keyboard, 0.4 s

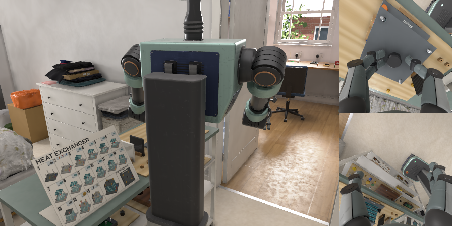R 459 533 1321, 0 100 -1, 14 -1 -99, 126, tips 0 -80 143, 12 78 144, -12 79 144. L -44 601 1516, 0 100 0, -11 0 -99, 43, tips 0 30 145, 12 -30 147, -12 -30 147. Base. Camera 759, -1 33 94, 100 3 0

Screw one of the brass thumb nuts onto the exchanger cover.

L> r19
